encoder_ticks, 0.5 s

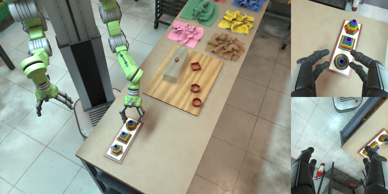R joints 2 -29 96 57 105 165 21, 469 -211 273, 11 0 -99, 15 99 1, 126, tips 18 -74 147, 18 74 147, -18 74 147, -18 -74 147. L joints -1 -12 36 83 44 -93 87, 565 121 93, 46 -28 -84, -53 -85 0, 53, tips 18 35 147, 18 -34 146, -18 -36 146, -18 35 146. Torso joints 811. Base. Camera 1213 -29 1237, -54 19 -82, 37 93 -2
2070,1719,3145,2700,3240,3926,2291,126,18,-74,147,18,74,147,-18,74,147,-18,-74,147,2039,1908,2453,2994,2550,991,3042,53,18,35,147,18,-34,146,-18,-36,146,-18,35,146,811,0,0,2048

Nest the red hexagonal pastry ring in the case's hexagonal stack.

2070,1720,3145,2700,3240,3926,2291,126,18,-74,147,18,74,147,-18,74,147,-18,-74,147,2248,1879,2496,3003,2694,867,2916,61,18,38,146,18,-38,146,-18,-38,146,-18,38,146,811,0,0,2048
